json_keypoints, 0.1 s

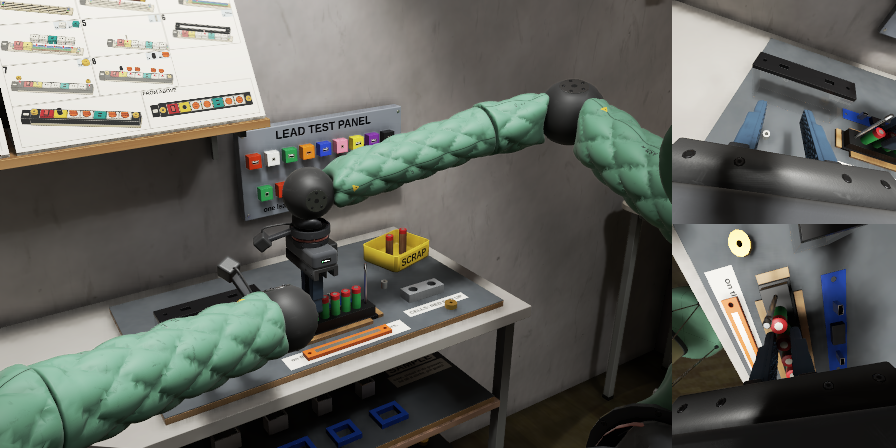R 753 13 75, -1 1 -100, 98 -19 -1, 16. L 725 212 127, 89 -4 -45, -4 -100 0, 41. Camera -71 626 656, 72 -58 -39, -64 -77 -3
{"right": {"points": [754.0, 11.4, 194.5, 735.7, 16.2, 74.7, 770.9, 9.5, 74.4]}, "left": {"points": [617.8, 215.9, 181.0, 723.4, 180.9, 126.6, 725.9, 242.2, 126.6]}}

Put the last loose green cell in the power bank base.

{"right": {"points": [754.3, 11.7, 194.4, 728.6, 18.0, 74.6, 778.5, 8.4, 74.2]}, "left": {"points": [635.9, 209.2, 200.5, 733.9, 182.1, 129.7, 731.6, 243.5, 129.7]}}
